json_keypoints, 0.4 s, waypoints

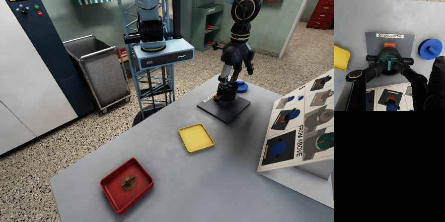R 564 214 130, 1 0 -100, -41 91 0, 20, tips 0 -23 175, 30 120 161, 0 20 178, -30 123 158. Camera 1043 -196 505, -72 18 -67, 30 95 -6
{"arm": {"points": [563.4, 214.0, 249.9, 572.1, 196.4, 129.9, 556.0, 232.6, 129.9], "thumb": [0.0, -22.8, 175.4], "index": [30.3, 120.4, 160.8], "middle": [0.0, 20.2, 178.3], "ring": [-30.3, 123.5, 157.7]}}

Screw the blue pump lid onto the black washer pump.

{"arm": {"points": [563.7, 214.3, 254.5, 572.6, 196.3, 134.5, 556.2, 233.1, 134.5], "thumb": [0.0, -23.0, 175.3], "index": [30.3, 124.2, 157.2], "middle": [0.0, 20.4, 178.3], "ring": [-30.3, 124.1, 157.3]}}
